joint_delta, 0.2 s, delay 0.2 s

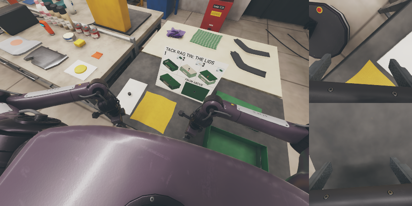R joints 60 46 -92 118 -78 -30 85, 318 -146 66, 0 0 -100, 96 -27 0, 110. L joints 22 74 -51 132 -77 -30 77, 271 270 92, 0 0 -100, 87 50 0, 110. Torso joints 813. Base. Head 15 62. Camera 117 17 705, 46 12 -88, 25 -97 0

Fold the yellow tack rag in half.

R634357392504506567656460 L677445373488438528475460 T502 B500500500
